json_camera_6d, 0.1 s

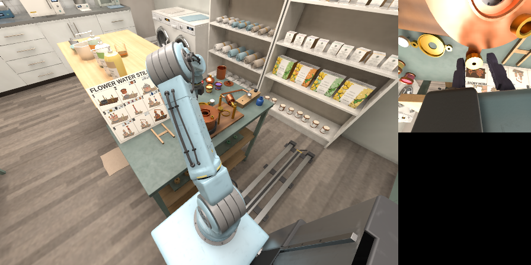R -19 -174 825, 0 66 75, -47 66 -58, 37. Base. Camera 643, 0 -66 -75
{"arm": {"position": [-0.019, -0.174, 0.825], "rotation": [0.883, 0.353, -0.308, -0.469, 0.663, -0.583], "gripper": 0.037}, "base": [0.000, 0.000, 0.000]}

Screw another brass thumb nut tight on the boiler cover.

{"arm": {"position": [-0.026, -0.174, 0.826], "rotation": [1.000, 0.021, -0.015, -0.025, 0.751, -0.660], "gripper": 0.037}, "base": [0.000, 0.000, 0.000]}
